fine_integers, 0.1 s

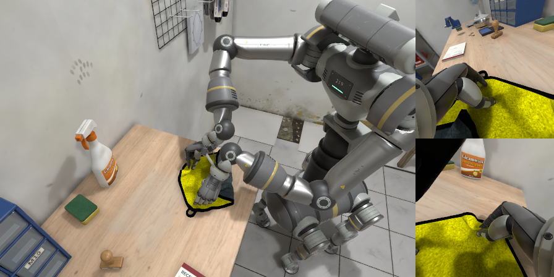R 643 -120 902, 31 28 -91, 67 -74 0, 0, tips 14 31 105, 14 44 106, 5 37 53, -8 36 47, -18 35 42. L 667 14 894, 32 -27 -91, -65 -76 -1, 18, tips 13 -17 105, 13 -59 106, 5 -37 63, -8 -34 56, -18 -33 50. Camera 804 466 1653, -26 -66 -71, -92 38 -1
64319,-11959,90203,-27308,-10507,-6055,0,1360,3061,10513,1382,4386,10568,522,3748,5256,-844,3626,4679,-1835,3505,4243,66683,1426,89379,27484,-10258,6121,1837,1332,-1713,10484,1264,-5942,10567,505,-3678,6256,-837,-3378,5558,-1767,-3284,4991

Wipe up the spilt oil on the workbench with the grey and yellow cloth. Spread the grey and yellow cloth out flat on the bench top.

64369,-11964,90185,-27309,-10508,-6043,0,1883,7077,7990,2282,659,7862,521,3697,5319,-855,3615,4653,-1805,3504,4239,66708,1432,89092,27501,-10252,6078,20,1254,-2172,10486,1264,-5301,10568,501,-3686,6225,-842,-3363,5542,-1785,-3325,4952
